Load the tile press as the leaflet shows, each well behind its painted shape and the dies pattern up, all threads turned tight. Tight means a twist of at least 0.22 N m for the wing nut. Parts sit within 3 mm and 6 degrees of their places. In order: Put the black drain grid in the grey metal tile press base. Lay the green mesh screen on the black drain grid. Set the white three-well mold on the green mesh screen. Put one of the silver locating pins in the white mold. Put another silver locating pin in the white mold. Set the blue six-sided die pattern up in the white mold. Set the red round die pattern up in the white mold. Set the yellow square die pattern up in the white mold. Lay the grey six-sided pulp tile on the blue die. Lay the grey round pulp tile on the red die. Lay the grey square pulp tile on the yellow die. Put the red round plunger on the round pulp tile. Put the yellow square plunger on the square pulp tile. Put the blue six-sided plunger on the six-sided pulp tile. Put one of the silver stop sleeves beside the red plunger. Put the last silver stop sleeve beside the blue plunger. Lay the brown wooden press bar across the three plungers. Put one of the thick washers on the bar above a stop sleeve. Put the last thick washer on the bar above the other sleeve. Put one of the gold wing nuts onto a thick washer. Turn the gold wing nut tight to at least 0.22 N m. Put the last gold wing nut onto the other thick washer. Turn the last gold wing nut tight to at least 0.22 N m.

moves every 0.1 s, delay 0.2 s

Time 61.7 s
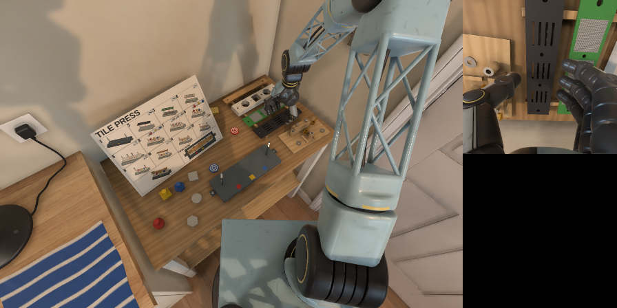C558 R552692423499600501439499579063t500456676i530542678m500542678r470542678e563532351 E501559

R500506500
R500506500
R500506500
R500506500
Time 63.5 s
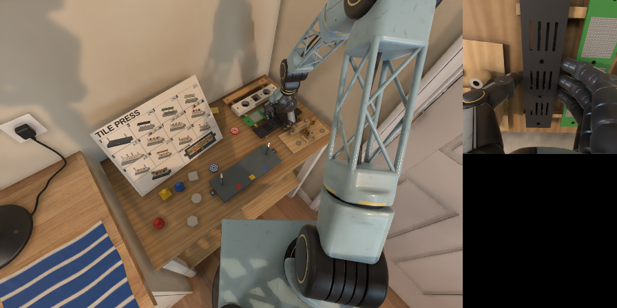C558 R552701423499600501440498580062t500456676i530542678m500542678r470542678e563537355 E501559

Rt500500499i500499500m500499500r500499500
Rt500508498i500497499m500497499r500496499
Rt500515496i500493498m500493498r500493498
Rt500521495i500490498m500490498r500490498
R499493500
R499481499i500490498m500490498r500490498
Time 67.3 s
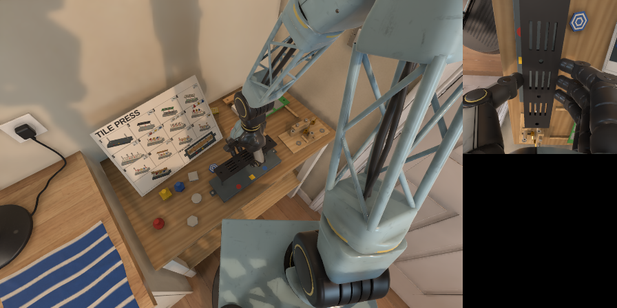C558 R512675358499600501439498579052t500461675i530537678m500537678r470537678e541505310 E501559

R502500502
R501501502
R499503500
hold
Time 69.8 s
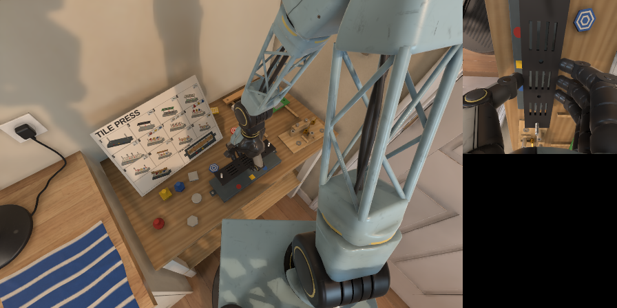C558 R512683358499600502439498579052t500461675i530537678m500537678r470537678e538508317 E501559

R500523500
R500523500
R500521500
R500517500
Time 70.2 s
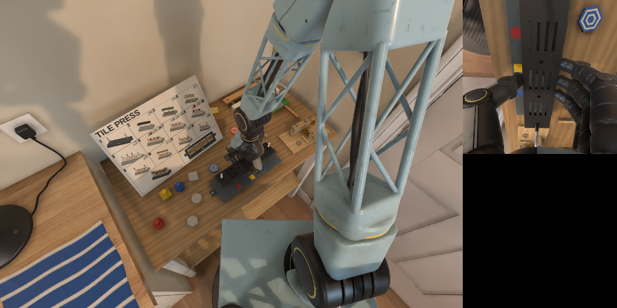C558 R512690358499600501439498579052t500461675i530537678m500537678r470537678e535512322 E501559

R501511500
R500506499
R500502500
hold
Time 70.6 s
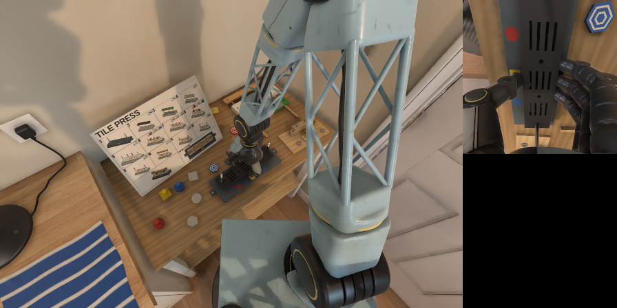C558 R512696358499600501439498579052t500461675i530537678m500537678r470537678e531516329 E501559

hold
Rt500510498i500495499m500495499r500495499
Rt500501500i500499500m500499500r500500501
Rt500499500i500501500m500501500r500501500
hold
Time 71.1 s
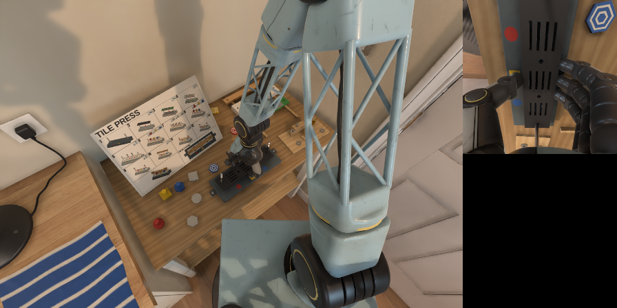C558 R512697358499600502439498579053t500461675i530537678m500537678r470537678e531517330 E501559

Rt500499500i500501500m500501500r500501500
Ri500501500m500501500r500501500
Rt500497500i500504500m500504500r500504500
Ri500503500m500503500r500503500
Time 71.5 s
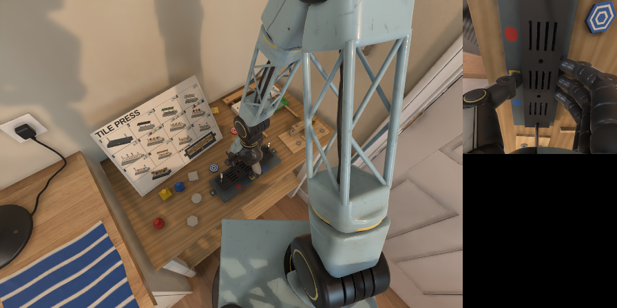C558 R512697358499600502439498579057t500459676i530539678m500539678r470539678e531517329 E501559

Rt500497500
Ri500501500m500501500r500501500
R501496503
R502488510
R504483526
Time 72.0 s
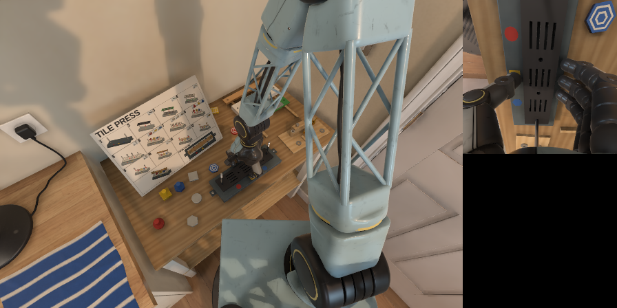C558 R512697358499600502439498579062t500456676i530542678m500542678r470542678e531517329 E501559

R506484546
R508489561
R510491567
R513492568
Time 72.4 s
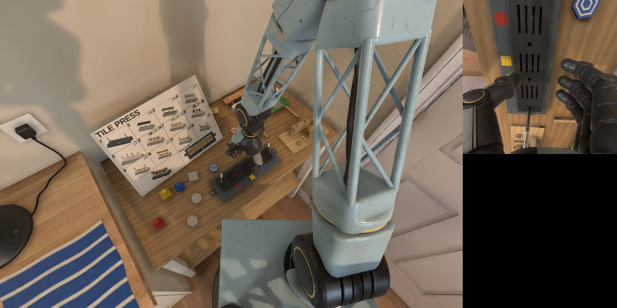C558 R513691369499600502439498579062t500456676i530542678m500542678r470542678e537515329 E501559

R516494567
R522497566
R528501563501501500500
R533502561
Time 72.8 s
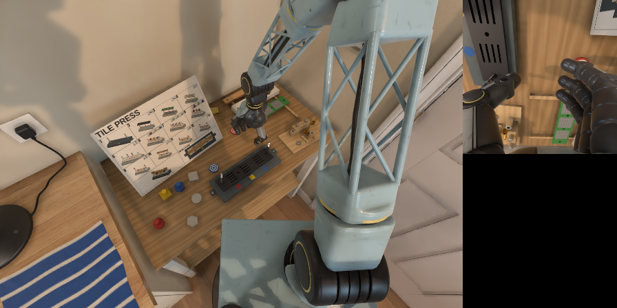C558 R519688399499600501439498579063t500456676i530542678m500542678r470542678e547523341 E501559

R535501561
R533499558
R530499552
R523502540
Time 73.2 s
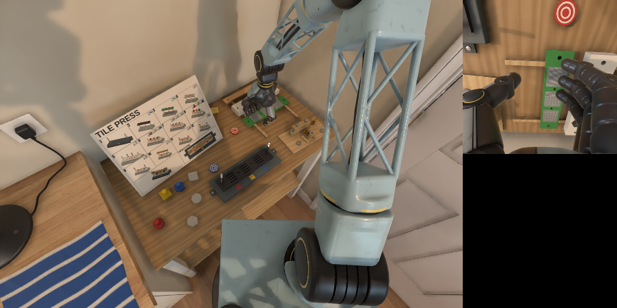C558 R530688421499600501439498579063t500456676i530542678m500542678r470542678e553530349 E501559

R514508526
R507509512
R502506504
hold
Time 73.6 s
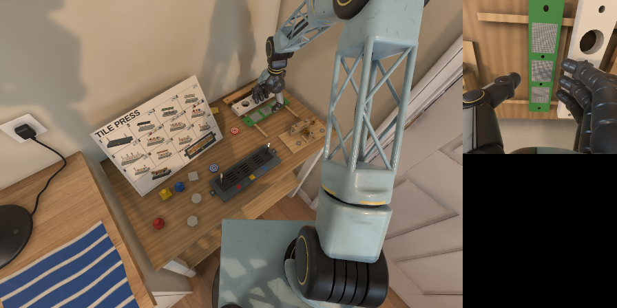C558 R539689438498600501439498579063t500456676i530542678m500542678r470542678e559539357 E501559

hold
R499507499
R499513499501501500500
R499514500
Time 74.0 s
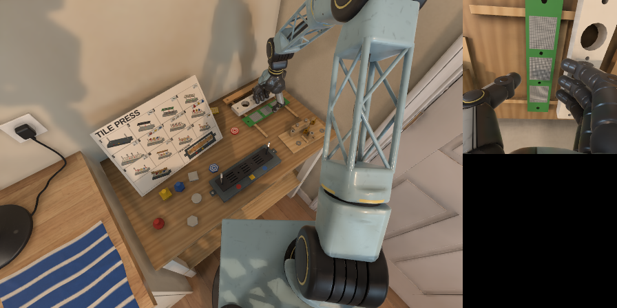C558 R540690440499600502439498579063t500456676i530542678m500542678r470542678e559540358 E501559

R499510502
R496506506
R494504510
R495503507i500501500m500501500
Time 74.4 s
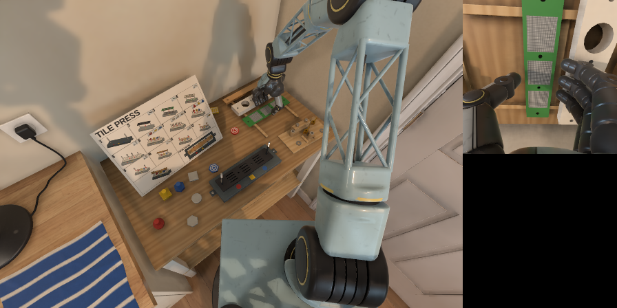C558 R539695440499600502440497580063t500456676i530542678m500542678r470542678e558542360 E501559

R499504501r500501500
R503505496
R504508494
R505510493
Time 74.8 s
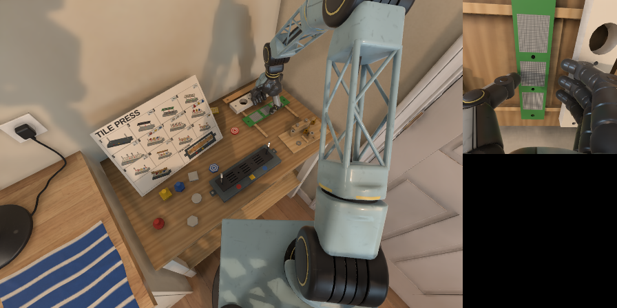C558 R538697442499600503440497580063t500456676i530542678m500542678r470542678e557545362 E501559

R505509493
R506506491
R508502489
R509500487
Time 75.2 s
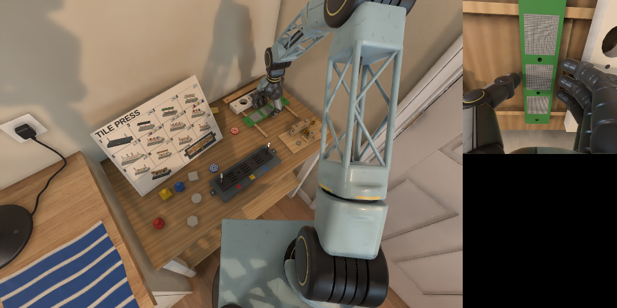C558 R540700440499600503440497580063t500456676i530542678m500542678r470543678e558545362 E501559

R509501489
R504504494
R501504498
R499504500
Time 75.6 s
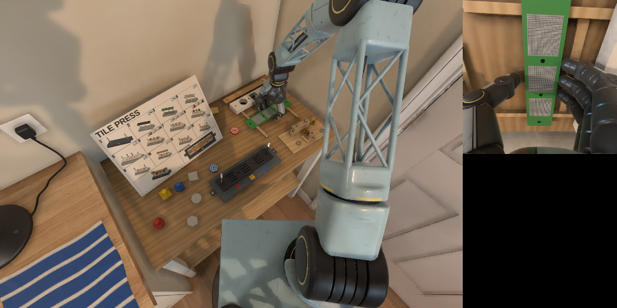C558 R543701435499600503440497580063t500456676i530542678m500543678r470543678e560543360 E501559

R500502501
hold
hold
R500502500t500503500i500497500m500497500r500497500
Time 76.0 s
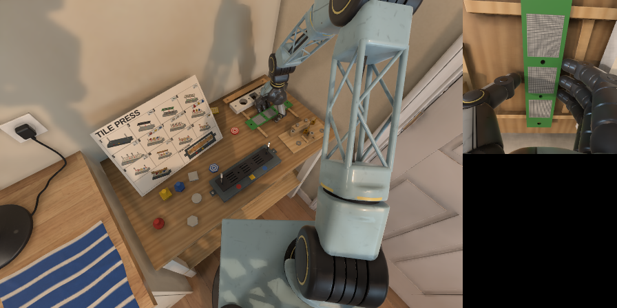C558 R543702435499600502440498580063t500456675i530542678m500543678r470543678e560544361 E501559

Rt500504500i500495500m500495500r500493500
Rr500495500
Rt500504500i500495500m500495500r500495500
Rt500505500i500495500m500495500r500495500
Rm500495500r500495500
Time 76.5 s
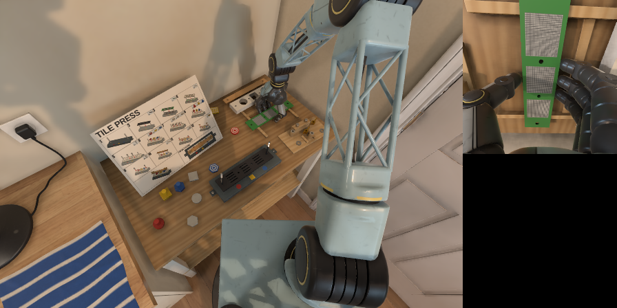C558 R543702435499600502440498580059t500457675i530539678m500539678r470539678e560544361 E501559

Rt500502500i500500501m500499500r500499500
Rt500507499i500499499m500499499r500499499
Rt500512498i500496499m500497499r500496499
Rt500513498i500495499m500495499r500495499
R498496499i500495499r500494499
R497485496t500512498i500494499m500494499
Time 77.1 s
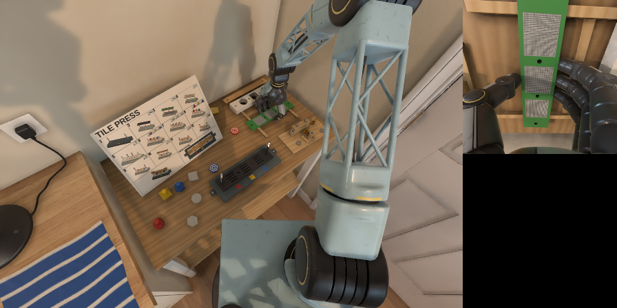C558 R543702435499600502440498580054t500458675i530536678m500536678r470536678e560544361 E501559

R494474487
R489467474
R484469463
R482471459
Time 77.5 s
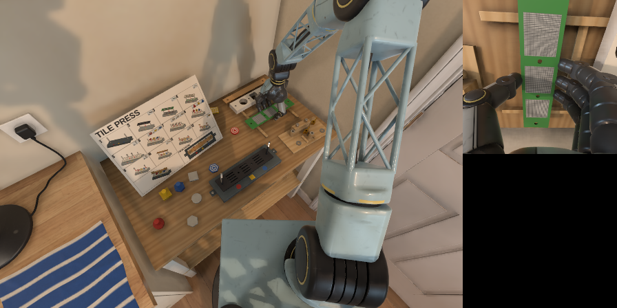C558 R542695431499600503440497580053t500459675i530536678m500536678r470536678e559539357 E501559

R482474457
R482475456499499500500
R481476455
R480477455
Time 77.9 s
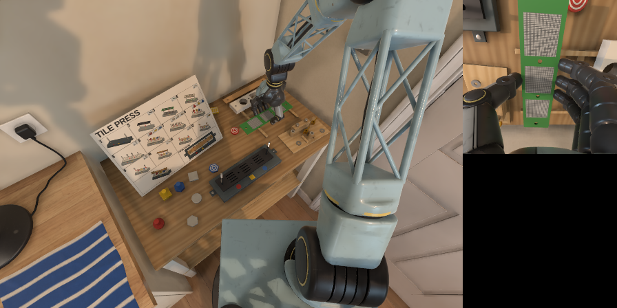C558 R535684414499600503440497580053t500459675i530536678m500536678r470536678e556526344 E501559

R480478455
R480480454
R480483454
R479486453
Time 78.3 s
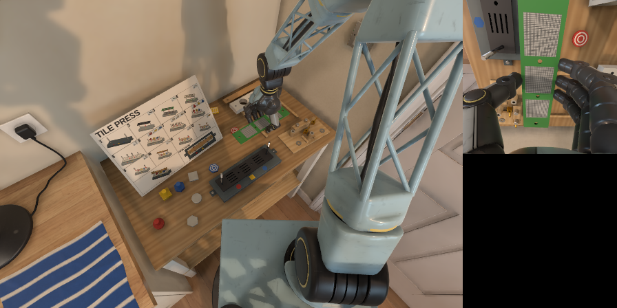C558 R527674396499600503439496579053t500459675i530536678m500536678r470536678e552514329 E501559

R479488452
R479490451
R480495452
R481500455
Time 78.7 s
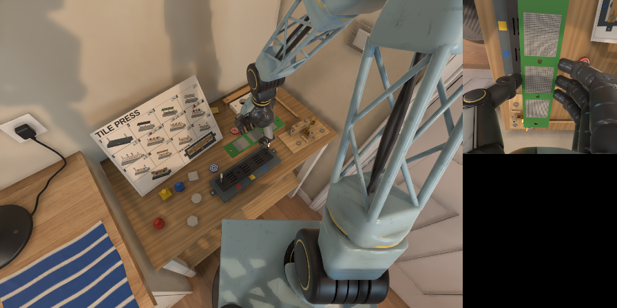C558 R519669377499600503439497579053t500459675i530536678m500536678r470536678e548506314 E501559

R484506464
R490512477
R495513489
hold
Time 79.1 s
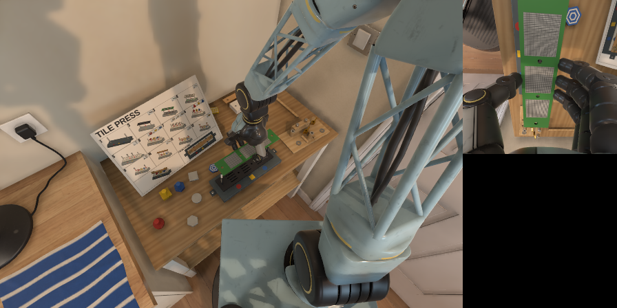C558 R512670359499600503439497579053t500459675i530536678m500536678r470536678e543503305 E501559

hold
hold
hold
R500506501500499500500
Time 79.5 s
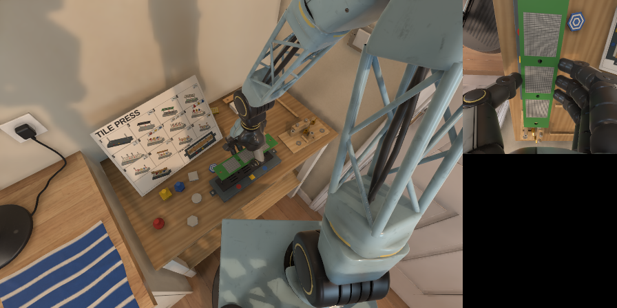C558 R511672358499600502439497579053t500459675i530536678m500536678r470536678e542503306 E501559

R500512502
R501511502499499500500
R501505502
R500501501
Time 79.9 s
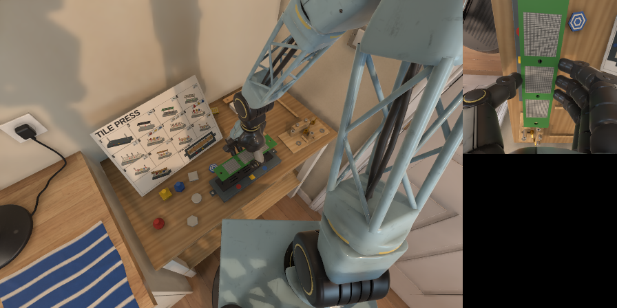C558 R511675359499600502438497579053t500459675i530536678m500536678r470536678e542504309 E501559

R498500500
R499500498
R501500497
R502500499
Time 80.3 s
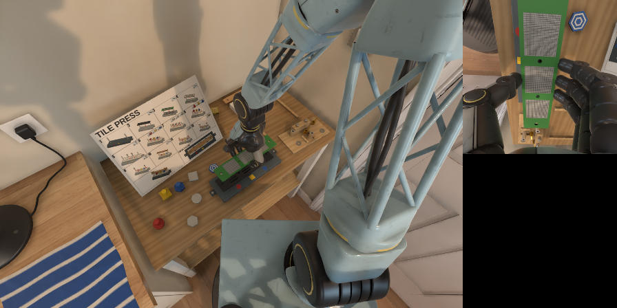C558 R511676359499600502438498579053t500459675i530536678m500536678r470536678e542505311 E501559

R501501502
R500502501
R500502500
R499502499
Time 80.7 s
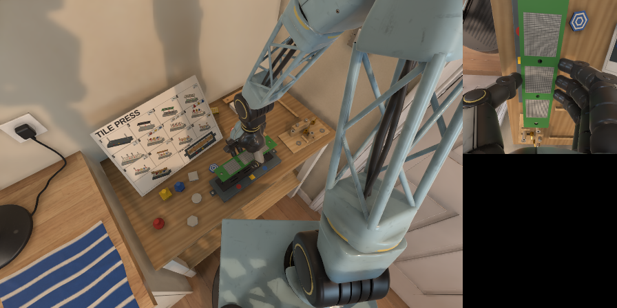C558 R512677359499600502438498579053t500459675i530536678m500536678r470536678e542505311 E501559

hold
hold
hold
R500506500
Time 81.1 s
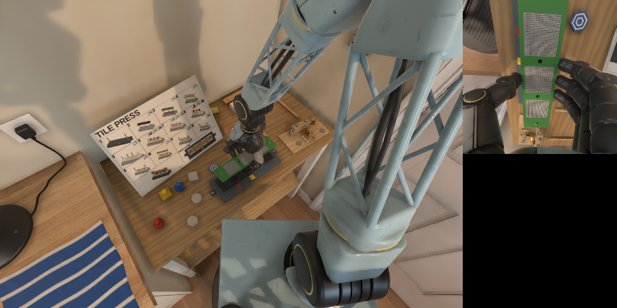C558 R511677359499600502438498579053t500459675i530536678m500536678r470536678e541506312 E501559

R500513500
R500515500
R500511501
R501506500
R501503501
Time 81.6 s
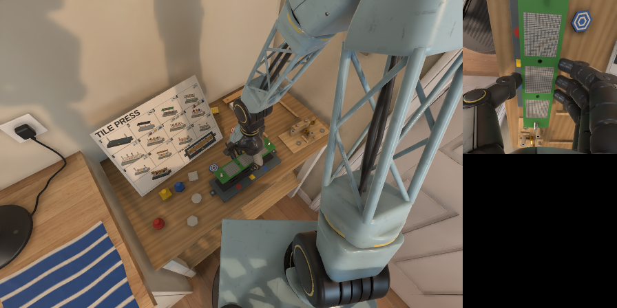C558 R511681358499600501438498579053t500459675i530536678m500536678r470536678e540508315 E501559

R500501501
R498500500
R499500499
R500500498
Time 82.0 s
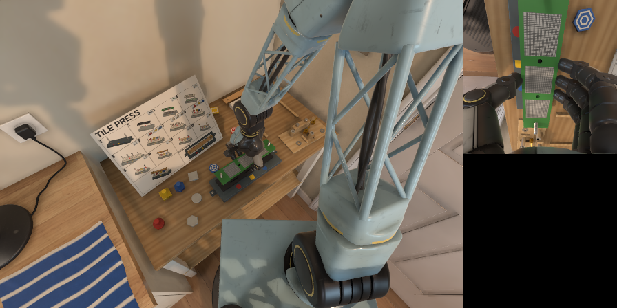C558 R512683359499600502438498579053t500459675i530536678m500536678r470536678e539509318 E501559

R502500499
R502501501
R500502501
R499502500
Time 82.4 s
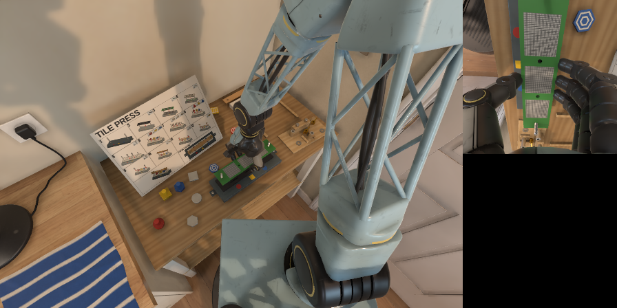C558 R511683359499600502438498579053t500459675i530536678m500536678r470535678e539509317 E501559

hold
R500501499
hold
R500500500
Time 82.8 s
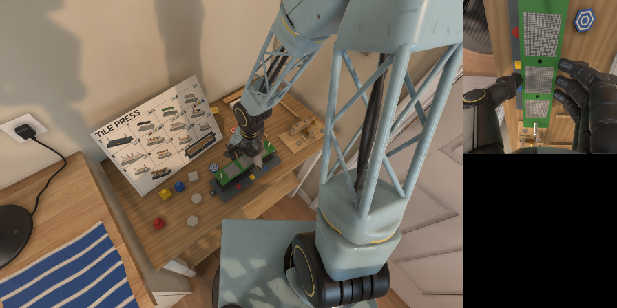C558 R511684359499600502438498579053t500459675i530536678m500536678r470535678e539509318 E501559

hold
R500505500
R500515500
R500523500
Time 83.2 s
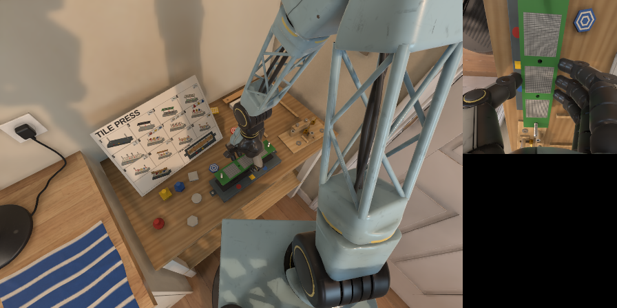C558 R511684359499600502438498579053t500459675i530536678m500536678r470535678e538509319 E501559

R500525500
R500521500
R500514500
R500507500
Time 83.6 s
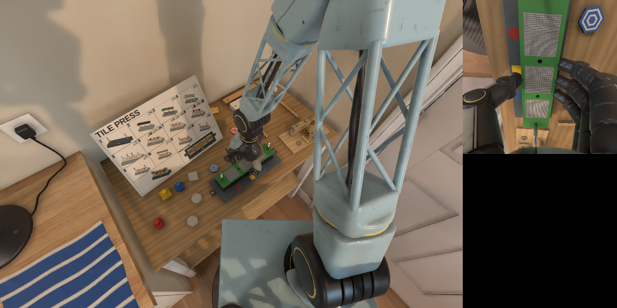C558 R511692359499600501438498579053t500459675i530536678m500536678r470535678e534514326 E501559

hold
hold
hold
Rt500506499i500497499m500497499r500497499
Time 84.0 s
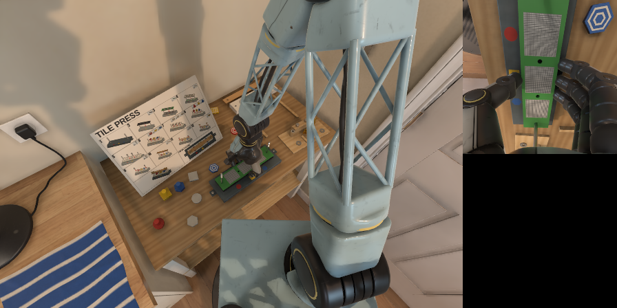C558 R511696359499600502438498579053t500459675i530536678m500536678r470535678e532516329 E501559

Rt500501500i500499500m500499500r500499500
Rt500499500i500501500m500501500r500501500
hold
Rt500499500i500501500m500501500r500501500
Rt500499500i500502500m500502500r500502500
Rt500496500i500505500m500505500r500505500
Rt500496500i500504500m500504500r500504500
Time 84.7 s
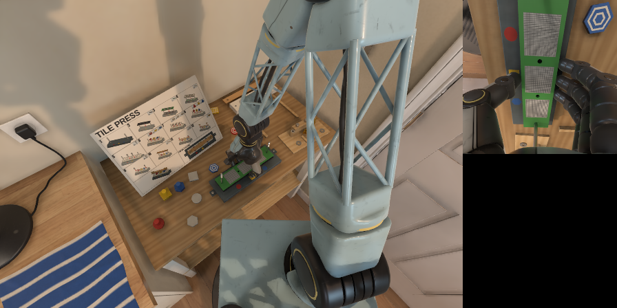C558 R511696359499600502438498579057t500457676i530537678m500537678r470537678e532516329 E501559

Rt500497500i500505500m500505500r500505500
Rt500499500
R501495503
R502485508t500501500
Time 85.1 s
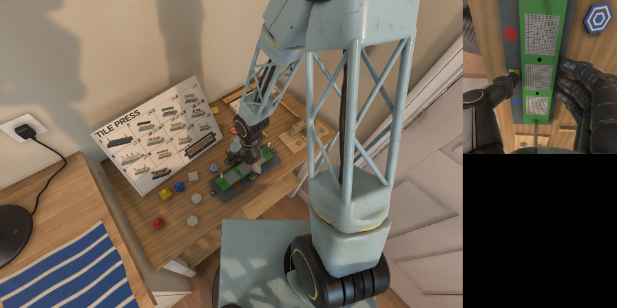C558 R511696359499600502438498579065t500454676i530543678m500542678r470542678e532516329 E501559

R504481523501500500500
R507484543e525500505
R509491560501500501500e527509518
R511495568
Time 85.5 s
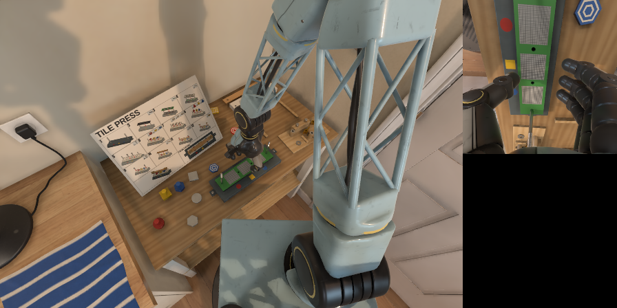C558 R512690365499600503438497579066t500454676i530543678m500543678r470543678e535514327 E501559

R511497569502501502500
R510498570
R511499570503501502500
R511499569
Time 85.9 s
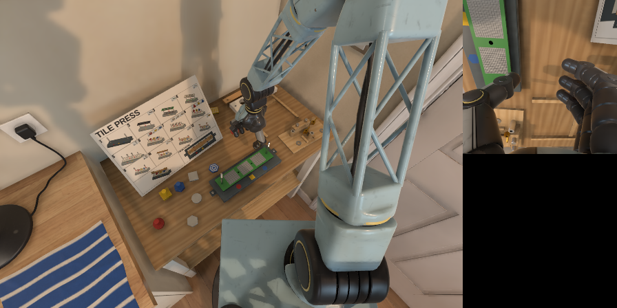C558 R516688396497600504439495579065t500454676i530543678m500543678r470543678e547521338 E501559

R511499568503500501500
R511499569503500501500
R511499569503501502500
R510498569503501502500
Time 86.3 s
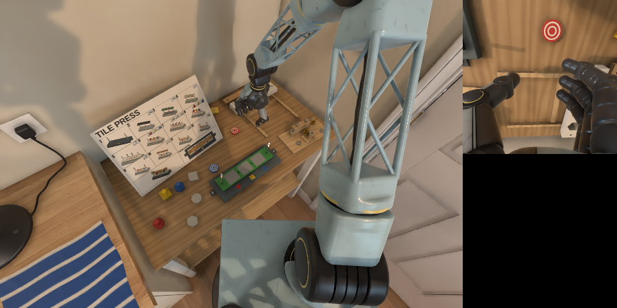C558 R520687424495600506439492579065t500454676i530543678m500543678r470543678e553531350 E501559

R510499566
R508500560503500501500
R507504546
R505508529
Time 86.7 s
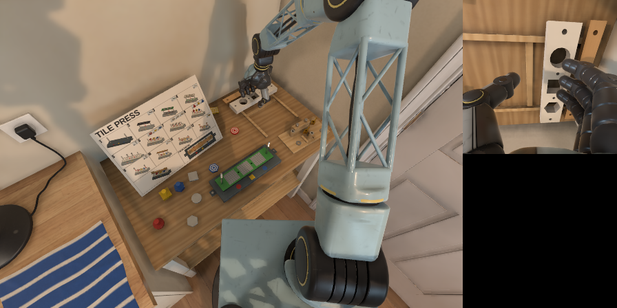C558 R524687447493599508440490579065t500454676i530543678m500543678r470543678e556540358 E501559

R503509514502500500500
R501506505
hold
hold
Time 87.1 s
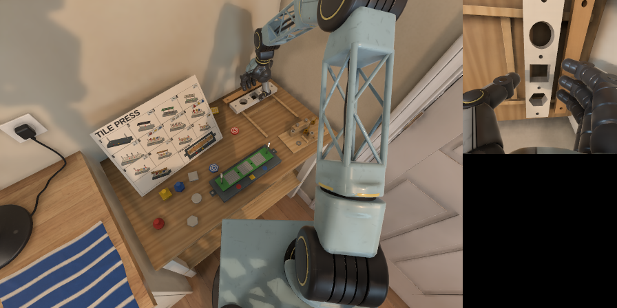C558 R525690458493599509440488579065t500454676i530543678m500543678r470543678e557549365 E501559

hold
R500502499
R500504499
R499506499
R499507500
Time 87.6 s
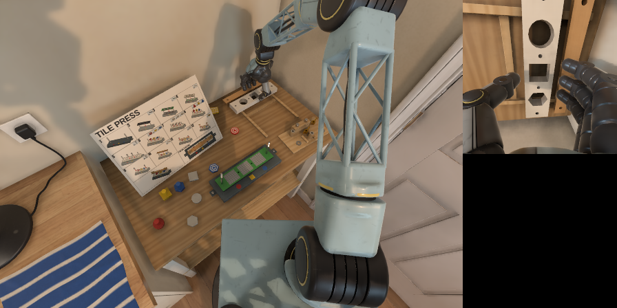C558 R525690459493599510440487579065t500454676i530543678m500543678r470543678e557549365 E501559

R500507500
R500506500
R500506500
R500506500
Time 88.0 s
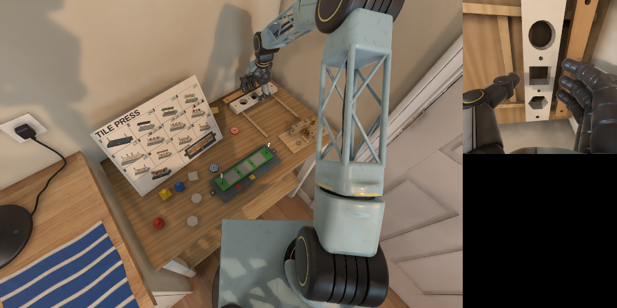C558 R525693458493599510440488579065t500454676i530543678m500543678r470543678e557550366 E501559

R500506500
R500506500
R500506500
R500506500
